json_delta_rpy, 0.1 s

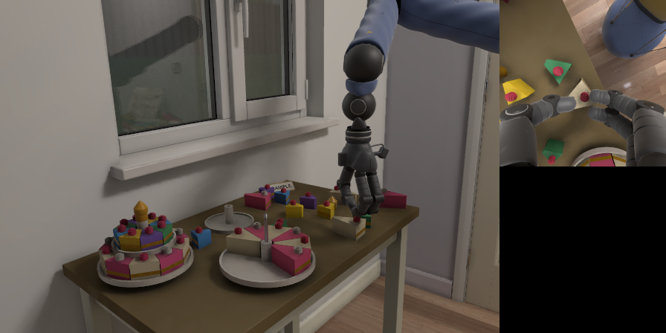R 567 -200 67, 0 1 -100, -49 87 1, 19, tips 0 -22 159, 15 20 160, -15 20 160. Base. Camera 595 790 441, 23 -94 -25, -97 -23 -4

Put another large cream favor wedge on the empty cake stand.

{"arm": {"position": {"x": 0.7, "y": 0.2, "z": -3.3}}}
